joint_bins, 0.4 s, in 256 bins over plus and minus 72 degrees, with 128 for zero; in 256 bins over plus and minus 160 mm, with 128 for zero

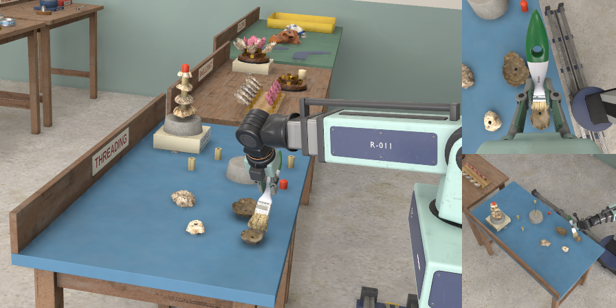R joints 25 80 22 22 -35 -74 -96, 473 -341 113, -11 -56 -82, -98 20 0, 19. Torso joints 696. Base. Camera 300 1162 730, 17 -93 -33, -98 -20 7

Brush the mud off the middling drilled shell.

128 128 128 128 128 128 128 0 128 128 128 128
